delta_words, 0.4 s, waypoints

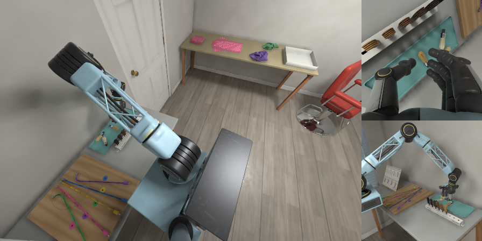R -523 852 609, -26 89 -38, -78 -42 -46, 28, tips 0 -26 175, 30 24 178, 0 25 178, -30 25 178. Base. Camera 968, 0 82 57, 100 0 0

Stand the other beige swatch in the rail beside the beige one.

R left 47 down 41 near 11 tipaway 16 ccw 20 tipright 6 open 1t500499500i500501500m500500500r500500500 B500500500
